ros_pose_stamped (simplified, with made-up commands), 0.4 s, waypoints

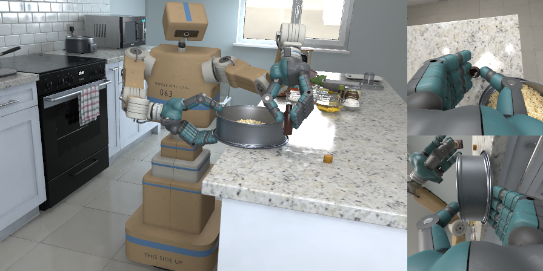R 634 326 955, -14 98 -10, 1 -9 -100, 74, tips 0 -51 180, 43 48 184, 14 48 184, -14 48 184, -43 48 184. L 757 575 1039, 59 10 -80, 0 -99 -12, 18, tips 0 24 180, 43 -19 183, 14 -19 183, -14 -19 183, -43 -19 183. Camera 1873 639 1324, -92 -26 -31, -28 96 4
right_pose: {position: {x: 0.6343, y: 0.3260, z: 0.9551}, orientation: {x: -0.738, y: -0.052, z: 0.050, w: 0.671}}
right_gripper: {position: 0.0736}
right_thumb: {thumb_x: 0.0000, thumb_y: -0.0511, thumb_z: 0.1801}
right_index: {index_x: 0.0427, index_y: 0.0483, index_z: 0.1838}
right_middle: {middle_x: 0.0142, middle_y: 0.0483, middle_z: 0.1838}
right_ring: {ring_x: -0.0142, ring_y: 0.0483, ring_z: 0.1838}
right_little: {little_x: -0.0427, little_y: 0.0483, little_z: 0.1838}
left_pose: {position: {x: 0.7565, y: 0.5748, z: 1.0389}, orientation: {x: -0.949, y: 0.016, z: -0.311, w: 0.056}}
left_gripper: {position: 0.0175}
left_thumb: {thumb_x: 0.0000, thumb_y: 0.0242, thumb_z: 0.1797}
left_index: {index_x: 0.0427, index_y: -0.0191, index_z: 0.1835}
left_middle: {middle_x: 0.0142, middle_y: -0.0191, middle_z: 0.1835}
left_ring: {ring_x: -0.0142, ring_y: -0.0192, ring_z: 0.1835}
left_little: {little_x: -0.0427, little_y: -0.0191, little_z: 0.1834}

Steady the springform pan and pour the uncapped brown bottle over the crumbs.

right_pose: {position: {x: 0.6340, y: 0.3257, z: 0.9558}, orientation: {x: -0.735, y: -0.052, z: 0.050, w: 0.674}}
right_gripper: {position: 0.0585}
right_thumb: {thumb_x: 0.0000, thumb_y: -0.0362, thumb_z: 0.1786}
right_index: {index_x: 0.0427, index_y: 0.0410, index_z: 0.1833}
right_middle: {middle_x: 0.0142, middle_y: 0.0408, middle_z: 0.1833}
right_ring: {ring_x: -0.0142, ring_y: 0.0408, ring_z: 0.1833}
right_little: {little_x: -0.0427, little_y: 0.0409, little_z: 0.1833}
left_pose: {position: {x: 0.7069, y: 0.5460, z: 1.0687}, orientation: {x: -0.935, y: 0.140, z: -0.305, w: 0.118}}
left_gripper: {position: 0.0026}
left_thumb: {thumb_x: 0.0000, thumb_y: 0.0110, thumb_z: 0.1756}
left_index: {index_x: 0.0427, index_y: -0.0126, index_z: 0.1814}
left_middle: {middle_x: 0.0142, middle_y: -0.0126, middle_z: 0.1814}
left_ring: {ring_x: -0.0142, ring_y: -0.0126, ring_z: 0.1815}
left_little: {little_x: -0.0427, little_y: -0.0125, little_z: 0.1814}
